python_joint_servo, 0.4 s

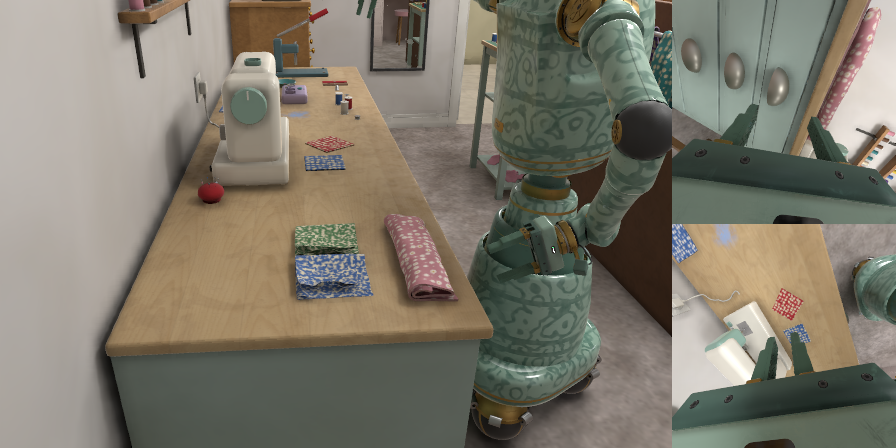R joints 117 65 -82 113 139 -125 17, 465 -319 512, 26 -2 -97, -94 24 -26, 20. L joints 32 68 -120 108 -41 -98 85, 257 374 96, 92 -1 -39, 39 2 92, 70. Torso joints 306. Base. Camera 664 1324 686, -6 -89 -46, -100 7 0
right.servo_j([2.034, 1.128, -1.427, 1.977, 2.421, -2.180, 0.294])
right.gripper.move(0.020)
left.servo_j([0.558, 1.187, -2.101, 1.879, -0.712, -1.711, 1.480])
left.gripper.move(0.070)
torso.move(0.306)
base.move(0.000, 0.000, 0.000)

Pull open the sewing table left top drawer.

left.servo_j([0.355, 0.916, -1.918, 1.397, -0.712, -1.952, 1.792])
